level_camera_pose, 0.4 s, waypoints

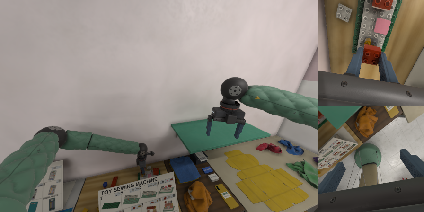R 289 293 409, 0 100 0, 99 0 -17, 110. L -128 781 614, 0 100 0, 19 0 -98, 30. Base. Camera 874, 0 36 93, 100 0 0
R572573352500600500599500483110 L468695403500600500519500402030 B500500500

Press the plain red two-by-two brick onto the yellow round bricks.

L468696404500600500520500402017
